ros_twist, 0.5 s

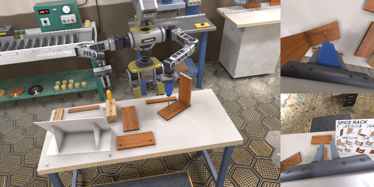R 486 -421 353, 75 0 -66, 0 -100 0, 20. L 495 5 205, 0 -1 -100, -18 -98 1, 42. Base. Camera 1689 -528 1194, -76 20 -62, 31 95 -7

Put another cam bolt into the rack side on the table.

right_twist: {linear: {x: 0.000, y: 0.000, z: 0.000}, angular: {x: 0.00, y: 0.00, z: 0.00}}
right_gripper: {position: 0.020}
left_twist: {linear: {x: -0.001, y: 0.001, z: -0.027}, angular: {x: 0.00, y: 0.00, z: 0.00}}
left_gripper: {position: 0.032}
cmd_vel: {linear: {x: 0.000, y: 0.000}, angular: {z: 0.000}}
